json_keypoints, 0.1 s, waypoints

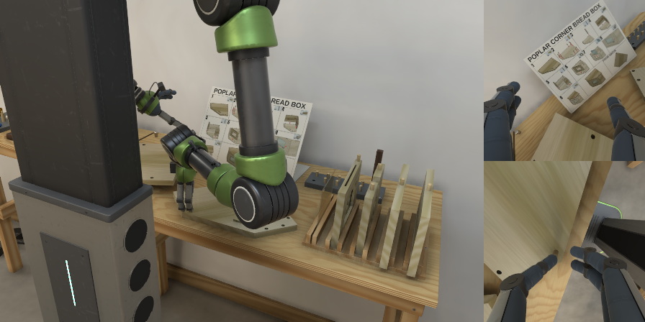R 262 16 42, 1 0 -100, -93 -37 -1, 19, tips 0 -19 146, 12 17 146, -12 17 146. L 501 206 232, 86 -33 -40, -50 -67 -54, 126, tips 0 75 145, 12 -74 147, -12 -74 147. Base. Camera -595 -559 654, 82 39 -42, 44 -90 2
{"right": {"points": [261.5, 15.7, 161.9, 280.5, 23.4, 42.0, 244.1, 9.1, 41.7], "thumb": [0.0, -19.3, 146.0], "index": [11.5, 17.3, 146.3], "middle": [-11.5, 16.6, 146.4]}, "left": {"points": [397.7, 245.3, 279.3, 463.8, 156.9, 192.4, 537.6, 255.3, 271.3], "thumb": [0.0, 75.2, 145.4], "index": [11.5, -74.1, 146.5], "middle": [-11.5, -74.1, 146.5]}, "base": [0.0, 0.0, 0.000]}

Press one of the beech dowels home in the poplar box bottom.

{"right": {"points": [262.3, 16.6, 182.5, 280.4, 23.5, 62.4, 243.8, 9.2, 62.5], "thumb": [0.0, -19.6, 146.6], "index": [11.5, 17.0, 147.2], "middle": [-11.5, 16.7, 146.3]}, "left": {"points": [398.0, 245.6, 279.8, 464.1, 157.3, 192.9, 537.9, 255.7, 271.9]}, "base": [0.2, -0.3, -0.001]}
